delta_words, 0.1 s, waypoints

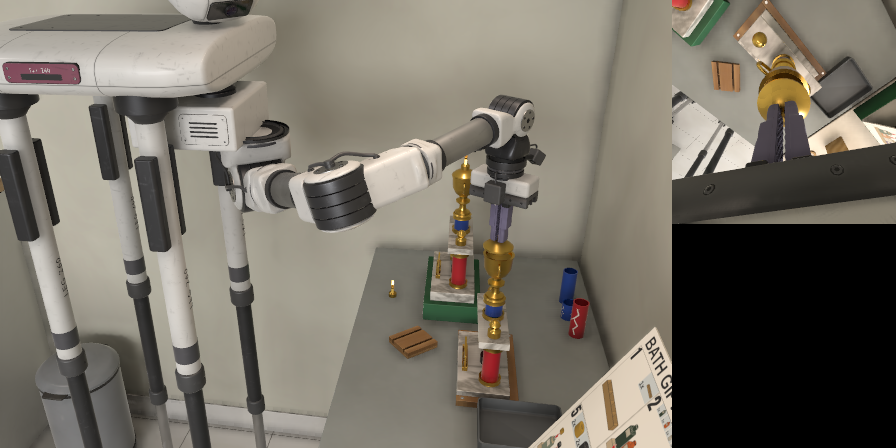R 288 537 1048, 0 100 0, 76 0 -65, 5. Base. Camera 856, -1 44 90, 100 3 0

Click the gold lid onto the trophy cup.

R right 3 down 18 away 3 tipaway 0 close 5 B500500500
